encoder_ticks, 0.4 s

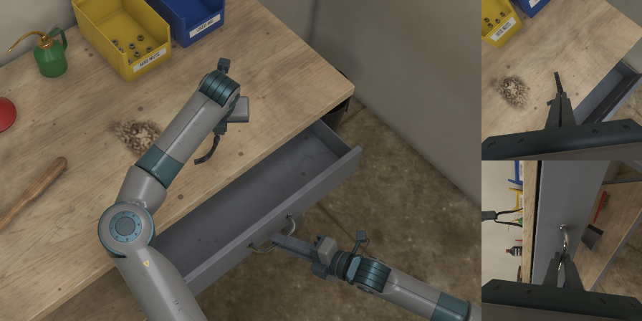R joints 45 15 -68 103 -150 35 -71, 604 212 796, 42 84 -34, -17 -29 -94, 13. L joints 106 42 -96 73 90 -85 37, 779 373 1011, 29 3 -96, 12 -99 0, 2. Torso joints 602. Camera -160 271 2427, 52 3 -86, 8 -100 2
2556,2215,1271,3217,342,2447,1243,13,3255,2531,959,2879,3066,1085,2474,2,602

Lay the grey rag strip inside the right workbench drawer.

2504,2301,1275,3356,314,2477,1250,0,3276,2534,961,2948,3123,1008,2537,0,603
